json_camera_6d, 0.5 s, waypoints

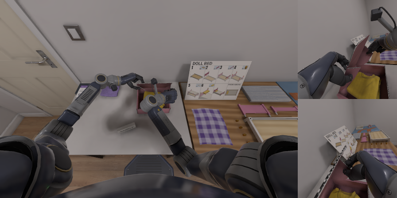R 132 -52 672, 10 -27 96, 99 -3 -11, 0, tips 17 43 124, 25 56 126, 7 54 123, -10 43 56, -22 42 51. L -54 -86 676, 62 44 65, -63 78 8, 21, tips 14 -29 124, 23 -66 125, 6 -64 124, -10 -41 61, -21 -40 55. Base. Head 0 56. Camera 1487, 0 -56 -83
{"right": {"position": [0.132, -0.052, 0.672], "rotation": [-0.059, -0.962, -0.268, 0.993, -0.030, -0.113], "gripper": 0.000, "thumb": [0.017, 0.043, 0.124], "index": [0.025, 0.056, 0.126], "middle": [0.007, 0.054, 0.123], "ring": [-0.010, 0.043, 0.056], "little": [-0.022, 0.042, 0.051]}, "left": {"position": [-0.054, -0.086, 0.676], "rotation": [0.474, 0.456, -0.753, -0.627, 0.776, 0.075], "gripper": 0.021, "thumb": [0.014, -0.029, 0.124], "index": [0.023, -0.066, 0.125], "middle": [0.006, -0.064, 0.124], "ring": [-0.010, -0.041, 0.061], "little": [-0.021, -0.040, 0.055]}, "base": [0.000, 0.000, 0.000], "head": [0.000, 0.978]}

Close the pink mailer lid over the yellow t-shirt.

{"right": {"position": [0.134, -0.048, 0.685], "rotation": [-0.068, -0.943, -0.325, 0.994, -0.035, -0.108], "gripper": 0.000, "thumb": [0.007, 0.068, 0.111], "index": [0.022, 0.043, 0.121], "middle": [0.006, 0.043, 0.118], "ring": [-0.010, 0.043, 0.056], "little": [-0.021, 0.041, 0.051]}, "left": {"position": [-0.048, -0.083, 0.686], "rotation": [0.471, 0.513, -0.718, -0.632, 0.764, 0.131], "gripper": 0.001, "thumb": [0.015, -0.038, 0.121], "index": [0.023, -0.062, 0.124], "middle": [0.006, -0.061, 0.123], "ring": [-0.010, -0.043, 0.056], "little": [-0.022, -0.042, 0.052]}, "base": [0.000, 0.000, 0.000], "head": [0.000, 0.978]}
